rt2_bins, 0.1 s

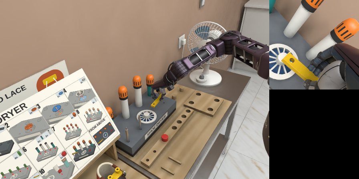R 513 -279 167, 0 -1 -100, 97 -23 0, 13, tips 13 27 103, 20 53 105, 5 53 105, -8 35 47, -18 35 43. Base. Camera 322 514 794, 30 -77 -57, -95 -31 -8

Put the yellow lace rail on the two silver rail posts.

0 136 145 133 128 128 126 254 128 128 128 128 128 128 128 128 128 128 128 128 128 128 128 128 128 128
